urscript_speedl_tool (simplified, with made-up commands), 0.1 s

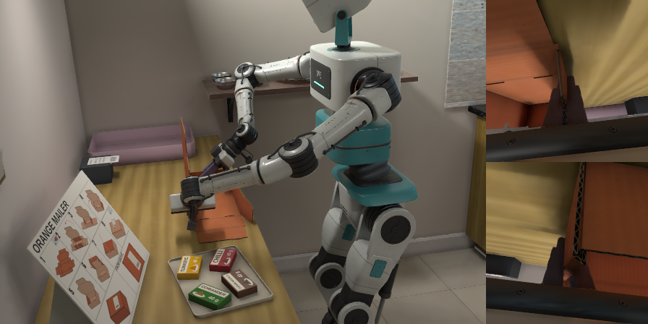R -207 725 1777, -75 65 -12, 17 1 -99, 9. L -197 733 1556, -13 64 76, -99 0 -17, 2. Base. Camera 1554, -2 34 94, 100 5 0

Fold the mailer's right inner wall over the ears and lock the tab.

right: speedl(in_tool([0.024, 0.001, 0.024, 0.01, -0.58, -0.02]), a=5)
right: rq_move(238)
left: speedl(in_tool([0.000, 0.000, 0.000, 0.00, 0.00, 0.00]), a=5)
left: rq_move(255)
set_base([0.000, 0.000, 0.00])
